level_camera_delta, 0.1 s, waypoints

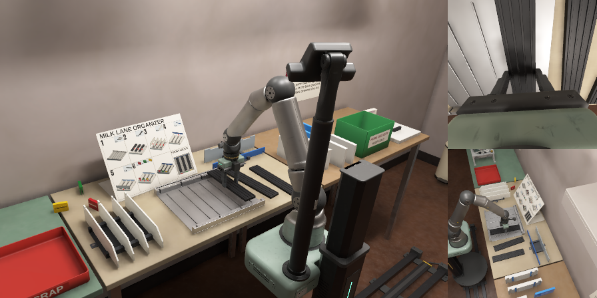R 68 859 1393, 2 100 -2, 81 0 59, 55. Base. Camera 917, 2 45 89, 100 -5 0

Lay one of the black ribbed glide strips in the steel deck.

R500507500500500500490 B500500500
